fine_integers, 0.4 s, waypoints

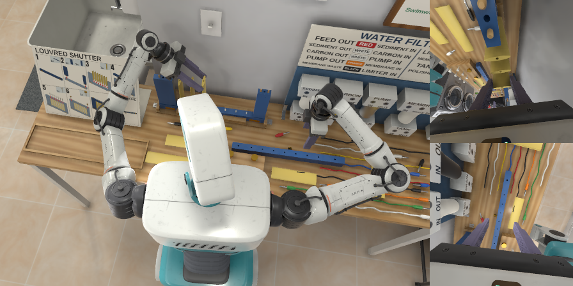R 360 -330 987, 0 0 -100, -100 4 0, 70. L 546 66 1013, -8 -67 -74, 99 -11 -1, 49. Base. Camera -210 -33 2106, 42 2 -91, 7 -100 0
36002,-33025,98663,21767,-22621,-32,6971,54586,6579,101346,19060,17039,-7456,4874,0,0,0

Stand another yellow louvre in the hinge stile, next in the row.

36000,-33012,98682,21773,-22623,-42,6971,54968,6703,101250,19044,17040,-7325,3827,-4,1,2
